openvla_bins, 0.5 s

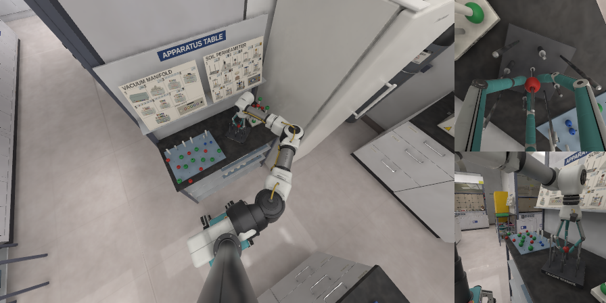R 95 -210 1219, -9 40 91, -62 70 -37, 22, tips 0 -14 199, 17 10 199, -15 10 199. Base. Camera 1111, 0 -44 -90

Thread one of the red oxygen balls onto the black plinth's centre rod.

128 147 166 128 128 128 11 128 128 128 128 128 128 128 128 128 128 128 128
